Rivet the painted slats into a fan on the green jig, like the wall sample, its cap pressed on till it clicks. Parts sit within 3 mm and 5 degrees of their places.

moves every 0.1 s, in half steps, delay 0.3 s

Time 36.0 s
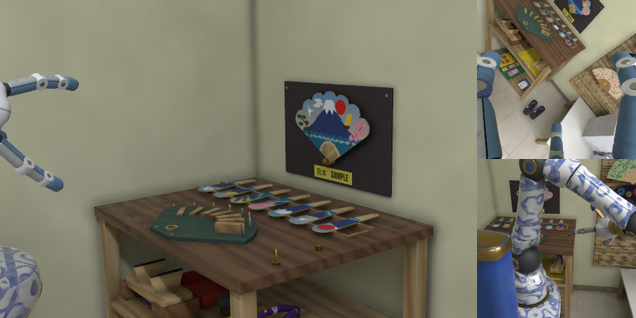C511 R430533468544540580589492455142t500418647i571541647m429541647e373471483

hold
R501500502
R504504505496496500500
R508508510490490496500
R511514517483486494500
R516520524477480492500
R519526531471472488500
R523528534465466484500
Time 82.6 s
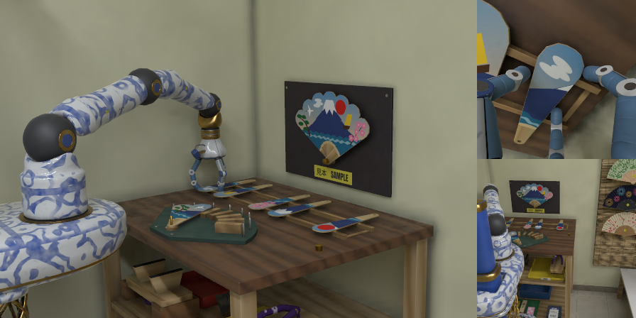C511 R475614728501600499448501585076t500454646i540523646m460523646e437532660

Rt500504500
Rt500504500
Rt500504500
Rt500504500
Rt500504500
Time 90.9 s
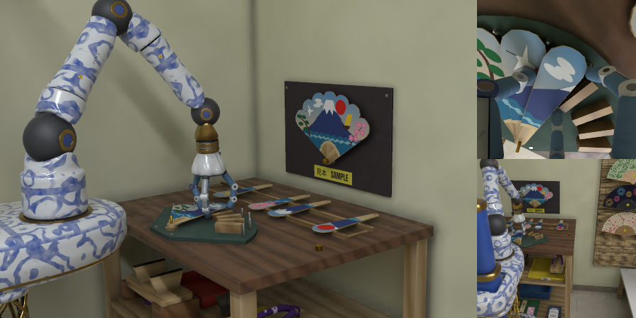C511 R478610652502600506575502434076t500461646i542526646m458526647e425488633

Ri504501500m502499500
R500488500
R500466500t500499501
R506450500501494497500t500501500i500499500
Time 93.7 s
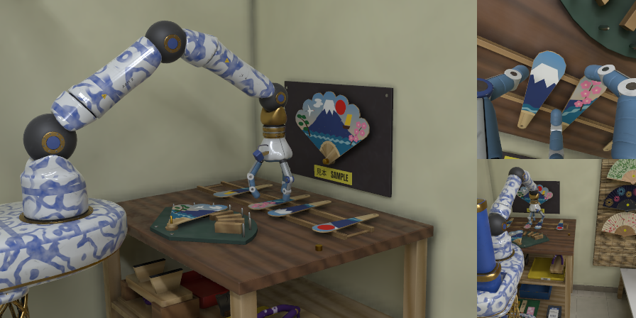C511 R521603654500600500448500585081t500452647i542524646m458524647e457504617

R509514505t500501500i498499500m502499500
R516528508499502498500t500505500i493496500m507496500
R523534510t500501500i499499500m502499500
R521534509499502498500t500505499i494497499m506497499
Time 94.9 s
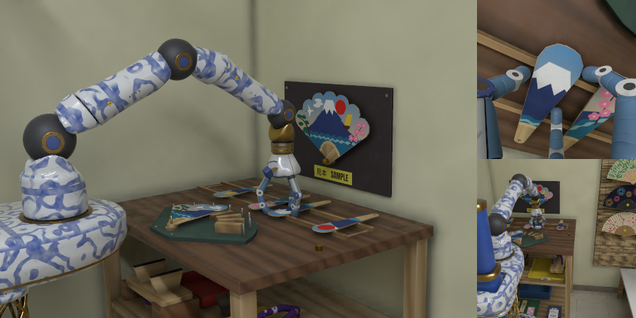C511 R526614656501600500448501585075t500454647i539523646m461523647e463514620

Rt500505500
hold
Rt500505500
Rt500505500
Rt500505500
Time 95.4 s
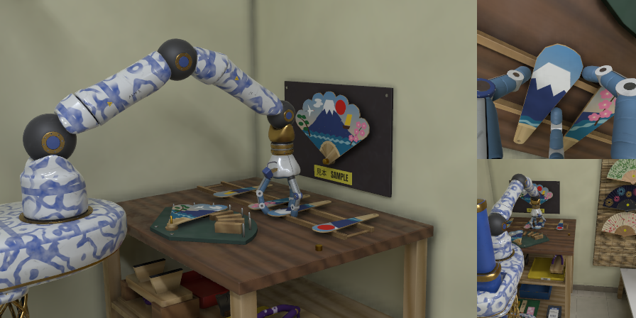C511 R526614656501600500448501585074t500456647i539523646m461523647e463514620

Rt500505500
Rt500506499
Rt500506499
hold
hold
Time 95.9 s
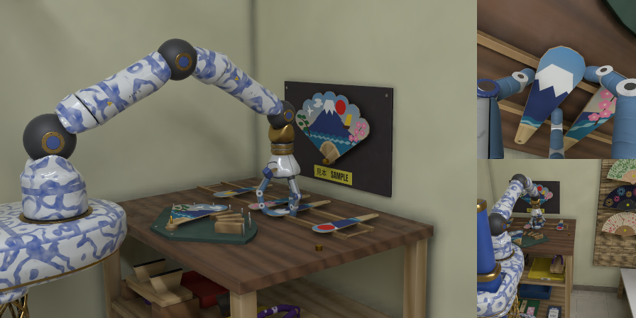C511 R526614656501600500448501585071t500462647i540524646m461524647e463514620

R500488500
R497476497
R486466493
R476458488
R471454486498500501500
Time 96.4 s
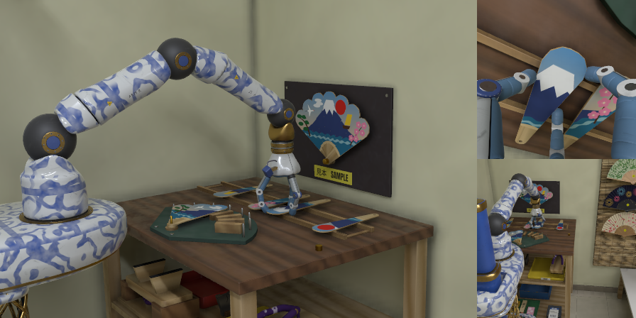C511 R526612656501600500448501585071t500463647i540525646m461524647e463514620

R471460488
R482476492
hold
hold
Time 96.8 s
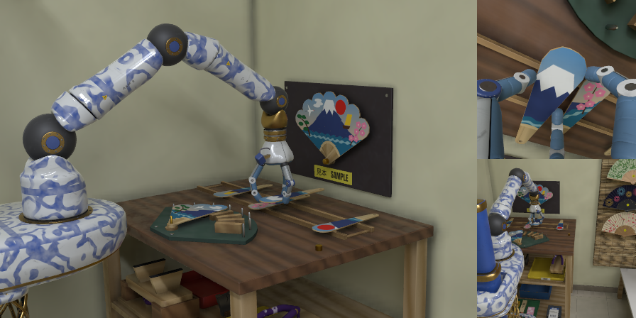C511 R521604653502600499448501585071t500463647i540525646m461524647e458506617

hold
R490494496502534499500
R482490492502570499500
R477486490502582499500
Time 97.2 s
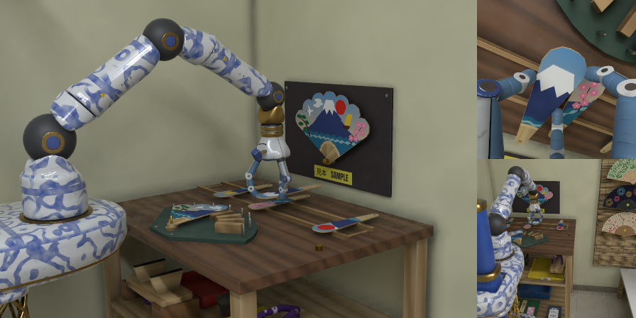C511 R519602653501600499448501585071t500463647i540525646m461524647e456503616

R477488490502582499500
R476488488502582499500
R477490490502584499500
R477492490502584499500
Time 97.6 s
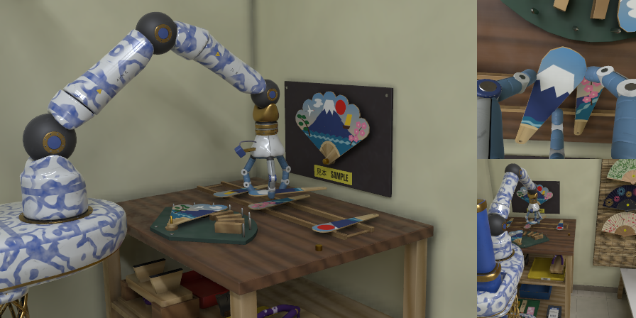C511 R515600651502600500494500600071t500463647i540525646m461524647e453499618

R476494488503582501500e470484517
R476494488503582501500
R476496488501582502500
R474498489501582502500
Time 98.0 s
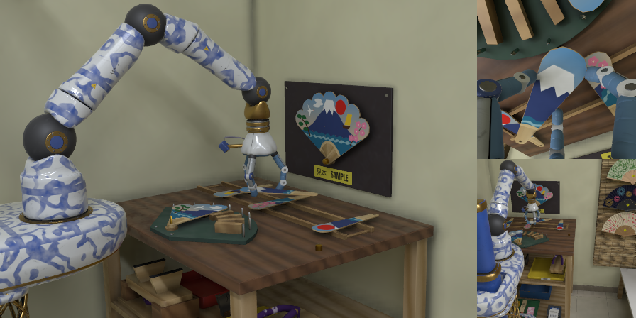C511 R510598649502600501554498584071t500463647i540525646m461524647e446494620

R474500489503582501500
R474502489502582499500
R476504488502582499500
R477506490503582501500
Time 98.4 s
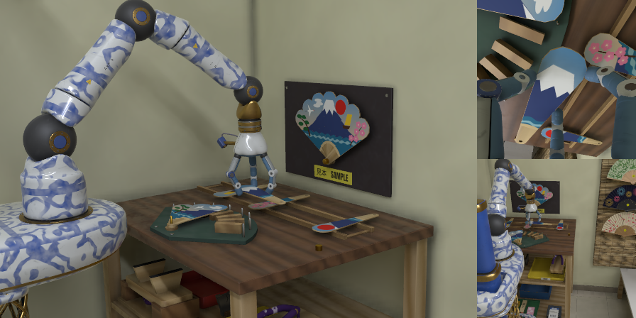C511 R504597647502600502593498537071t500463647i540525646m461525647e440491623

R477506490503582501500
R476508488503582501500
R477508490503582501500
R478510489503582501500
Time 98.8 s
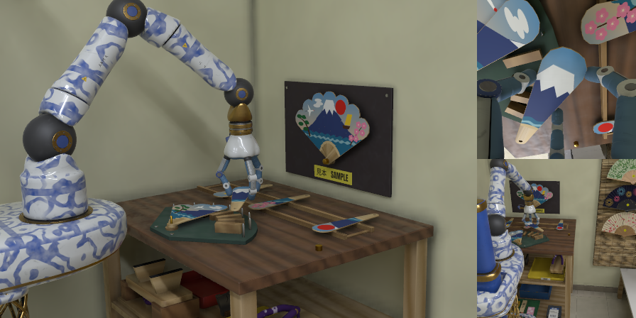C511 R499599644502600502597498475071t500463647i540525646m461525647e435489625

R478510489503576501500
R487506495501548502500
hold
R500500500
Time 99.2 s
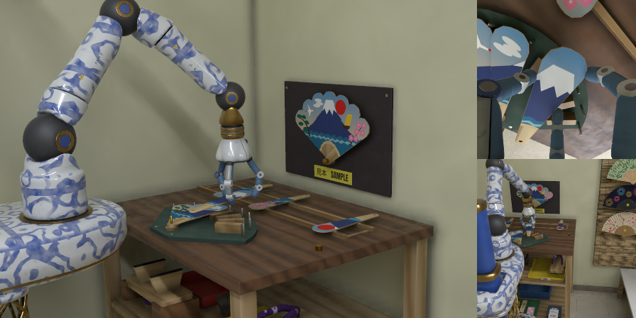C511 R494601642503600503565501424071t500463647i540525646m461525647e431488628

hold
R497500499
R488502503
R475504508501500497500
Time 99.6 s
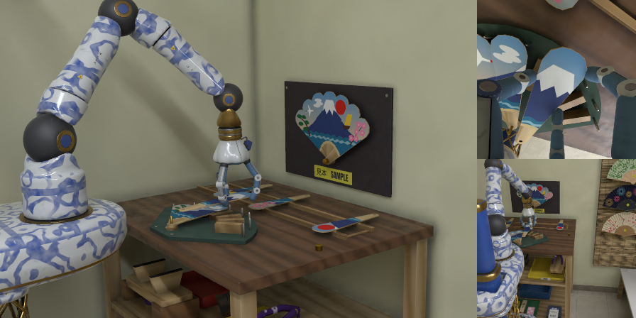C511 R493601642502600503553501415071t500463647i540525646m461525647e430488629

R469506508
R471506508
R479506506
R485508506
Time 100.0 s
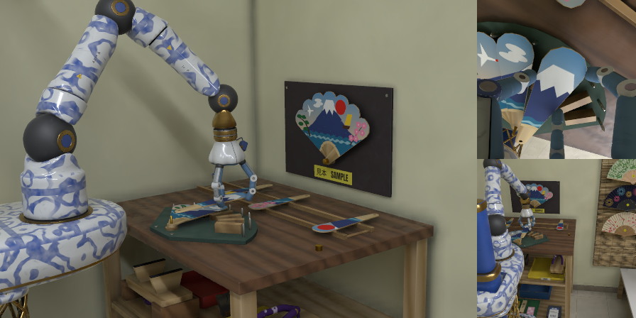C511 R489602643504600503553501415071t500463647i540525646m461525647e428487629

R491510504
R496510502
R500510500
R500510500
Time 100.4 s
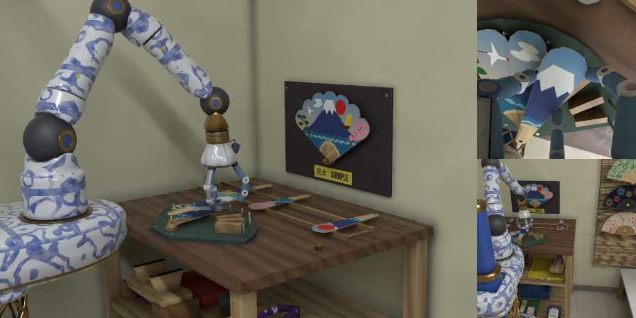C511 R485604644504600503553501415071t500463647i540525646m461525647e425486629

R500506500502500499500
hold
hold
R501506497
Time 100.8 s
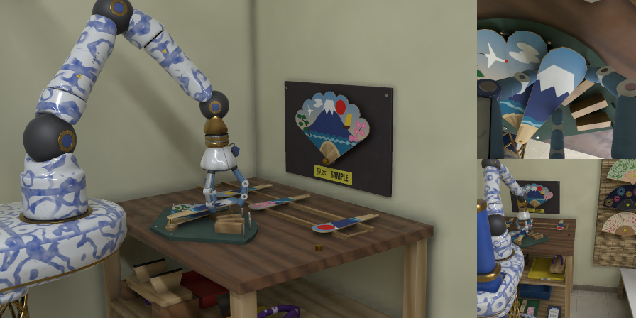C511 R485606644504600503553501415071t500463647i540525646m461525647e426487630

R501512497500502500500
R501514497
R501514497
hold
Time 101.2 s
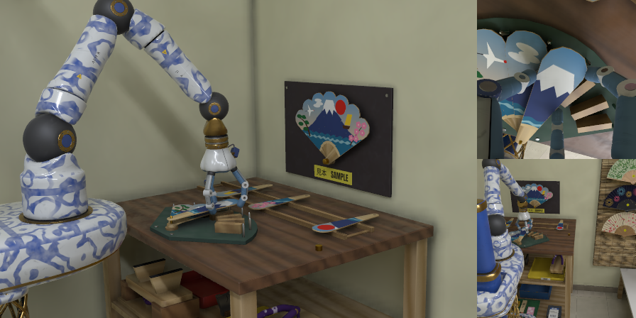C511 R485607644504600504553501415071t500463647i540525646m461525647e427487630

R500504500
hold
hold
Rt500499500m500499500
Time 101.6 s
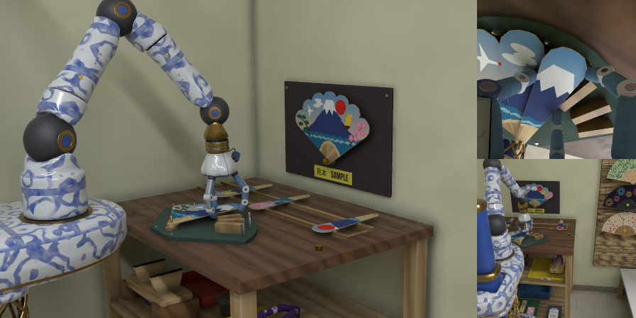C511 R485609644504600504553501415071t500463647i540525646m460525647e428488631

Rt500499500i500499500
Ri501500500m499500500
Ri501501500m499501500
Rt500499500i502502500m498501500
Rt500498500i503502500m497502500
Rt500493500i505502500m495503500
Rt500488500m496501500
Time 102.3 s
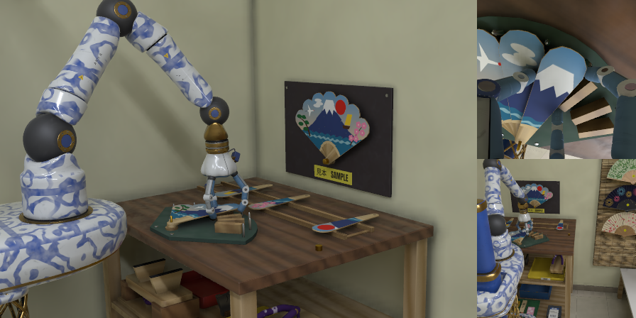C511 R485609644504600504553501415073t500462647i541525646m460525647e428488631

Rt500491500i505501500m499499500
Rt500496500i504500500m501498500
R500496500t500501500m503498500
R500476500t500501500
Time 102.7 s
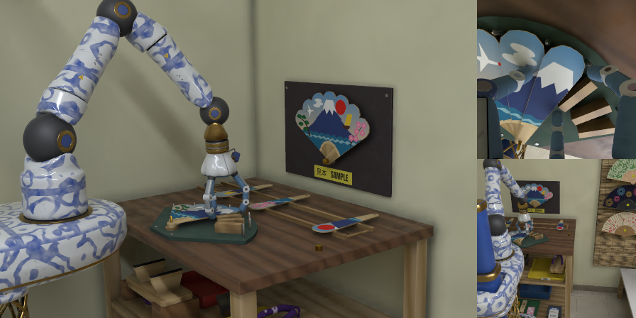C511 R485610644504600504553501415083t500455647i544527646m456527647e428488631

R504456498499496498500i502499500
R517450493500482496500i499499500
R530456488502464488500i497499500
R540466482504444477500i496498500
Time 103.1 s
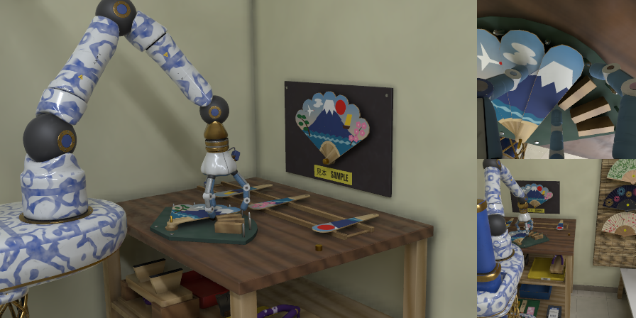C511 R485608644504600504553501415086t500451647i548528646m458525647e427487630

R543478478502430469500i495498500
R547484479500426463500i496498500
R549486478494424459500
R551486477487426458500
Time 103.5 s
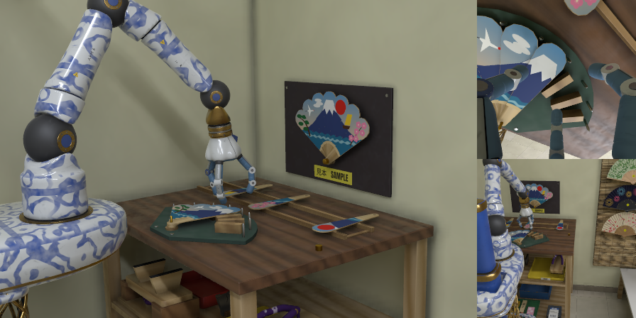C511 R491598641512599507573496431084t500451647i546526646m458525647e425482623

R551488477481428458500
R553492476476428462500
R555494475469428465500
R556498477463428472500
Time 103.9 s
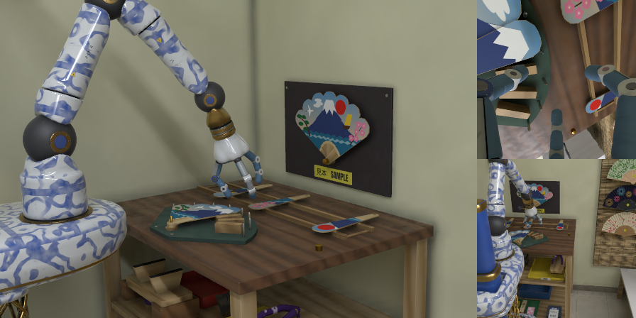C511 R502595637535592516593469481081t500451647i542524646m458525647e427479611

R556502477458428481500
R557506477455428490500
R557508477454428499500
R557512477455428507500e555532493
